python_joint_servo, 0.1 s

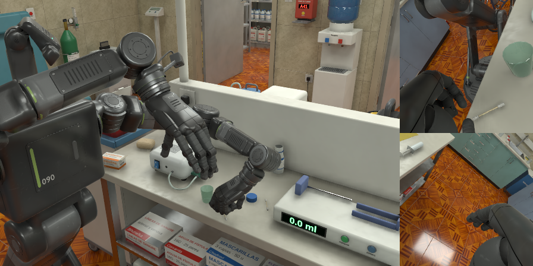R joints 126 10 -89 83 -92 90 -108, 474 38 393, 0 0 -100, 100 0 0, 96, tips 15 -12 123, 21 106 124, 4 106 125, -13 107 122, -28 104 102. L joints 58 61 -62 86 108 -104 -104, 360 352 31, -7 7 -99, 67 74 0, 8, tips 17 -31 106, 18 -63 108, 6 -44 74, -10 -40 66, -21 -39 60. Torso joints 332. Camera 893 -465 750, -55 72 -42, 80 60 -3
right.servo_j([2.205, 0.178, -1.556, 1.443, -1.599, 1.577, -1.877])
right.gripper.move(0.096)
right.move_thumb(0.015, -0.012, 0.123)
right.move_index(0.021, 0.106, 0.124)
right.move_middle(0.004, 0.106, 0.125)
right.move_ring(-0.013, 0.107, 0.122)
right.move_little(-0.028, 0.104, 0.102)
left.servo_j([1.011, 1.061, -1.086, 1.508, 1.888, -1.815, -1.823])
left.gripper.move(0.008)
left.move_thumb(0.017, -0.031, 0.106)
left.move_index(0.018, -0.063, 0.108)
left.move_middle(0.006, -0.044, 0.074)
left.move_ring(-0.010, -0.040, 0.066)
left.move_little(-0.021, -0.039, 0.060)
torso.move(0.332)

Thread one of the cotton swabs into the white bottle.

right.servo_j([2.206, 0.178, -1.555, 1.444, -1.598, 1.578, -1.876])
left.servo_j([1.009, 1.039, -1.096, 1.490, 1.865, -1.832, -1.871])
left.move_middle(0.006, -0.044, 0.075)
left.move_ring(-0.010, -0.039, 0.066)
left.move_little(-0.022, -0.040, 0.060)
